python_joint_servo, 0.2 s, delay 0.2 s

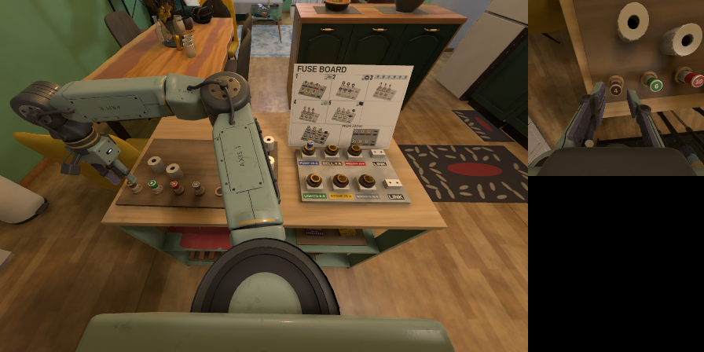R joints -7 105 -90 90 -75 90 -74, 551 441 91, 0 0 -100, -15 -99 0, 36. Torso joints 597. Base. Head 1 53. Camera 229 1 538, 60 1 -80, 1 -100 0
arm.servo_j([-0.128, 1.833, -1.574, 1.578, -1.307, 1.565, -1.289])
arm.gripper.move(0.036)
torso.move(0.597)
base.move(0.000, 0.000, 0.000)
head.move(0.014, 0.932)

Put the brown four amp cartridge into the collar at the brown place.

arm.servo_j([-0.127, 1.795, -1.612, 1.592, -1.345, 1.526, -1.285])
